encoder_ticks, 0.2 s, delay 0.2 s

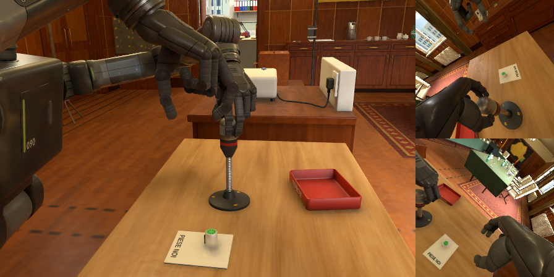R joints 129 60 -82 116 -92 93 -124, 459 -243 1074, 0 0 -100, 100 0 0, 50, tips 15 15 124, 24 79 125, 6 79 125, -10 40 66, -21 39 60. L joints 106 27 -77 88 103 -70 -13, 519 -1 977, 0 1 -100, -24 97 1, 40, tips 15 -19 124, 24 -74 126, 6 -74 126, -10 -40 66, -22 -39 59. Torso joints 182. Base. Camera 486 -734 1187, -2 95 -30, 100 1 -3
3521,2728,1110,3367,996,3105,636,50,15,15,124,24,79,125,6,79,125,-10,40,66,-21,39,60,3251,2352,1168,3053,3224,1254,1895,40,15,-19,124,24,-74,126,6,-74,126,-10,-40,66,-22,-39,59,182,0,0,2048

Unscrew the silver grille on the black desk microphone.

3525,2727,1112,3368,998,3109,636,50,15,15,124,24,80,125,6,79,125,-11,40,66,-21,38,60,3201,2269,1253,2884,3339,1075,1512,29,15,-24,124,24,-68,126,6,-67,126,-10,-41,66,-21,-39,59,181,0,0,2048
